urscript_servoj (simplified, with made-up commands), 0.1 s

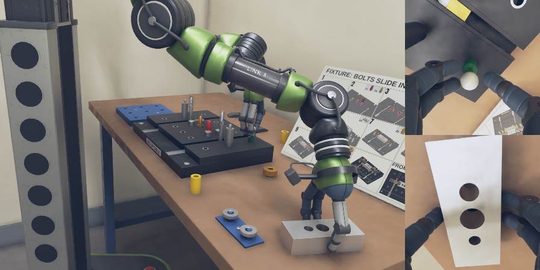R joints 19 16 58 -41 -61 -99, 522 -437 28, 0 1 -100, -11 99 1, 61, tips 0 -39 146, 12 39 147, -12 39 147. L joints -42 11 75 -40 -90 -82, 460 -21 89, 1 0 -100, 58 81 1, 24, tips 0 21 145, 12 -20 146, -12 -20 147. Torso joints 795. Base. Camera 250 -1009 413, 6 94 -33, 100 -5 5
right: servoj([0.3268, 0.2717, 1.0132, -0.7183, -1.0651, -1.7206])
right: rq_move(133)
right: set_thumb([0.000, -0.039, 0.146])
right: set_index([0.012, 0.039, 0.147])
right: set_middle([-0.012, 0.039, 0.147])
left: servoj([-0.7291, 0.1923, 1.3022, -0.7013, -1.5734, -1.4330])
left: rq_move(206)
left: set_thumb([0.000, 0.021, 0.145])
left: set_index([0.012, -0.020, 0.146])
left: set_middle([-0.012, -0.020, 0.147])
set_torso([0.795])
set_base([0.000, 0.000, 0.0000])

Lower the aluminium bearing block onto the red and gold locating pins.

right: rq_move(124)
right: set_thumb([0.000, -0.041, 0.145])
right: set_index([0.012, 0.040, 0.146])
right: set_middle([-0.012, 0.041, 0.146])
left: servoj([-0.7303, 0.1797, 1.4062, -0.7034, -1.6451, -1.4929])
left: rq_move(202)
left: set_thumb([0.000, 0.022, 0.145])
left: set_index([0.012, -0.022, 0.146])
left: set_middle([-0.012, -0.022, 0.147])
set_base([0.000, 0.000, -0.0004])
